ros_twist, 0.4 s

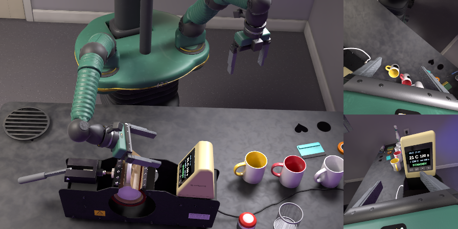R 637 -227 260, 25 86 -45, 96 -29 -2, 110. L 509 169 391, 0 0 -100, 0 100 0, 110. Base. Camera 1661 -726 1636, -60 33 -73, 42 91 6

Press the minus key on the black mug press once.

right_twist: {linear: {x: 0.012, y: 0.003, z: -0.007}, angular: {x: 0.07, y: 0.05, z: -0.07}}
right_gripper: {position: 0.110}
left_twist: {linear: {x: 0.000, y: 0.000, z: 0.000}, angular: {x: 0.00, y: 0.00, z: 0.00}}
left_gripper: {position: 0.110}
cmd_vel: {linear: {x: 0.000, y: 0.000}, angular: {z: 0.000}}
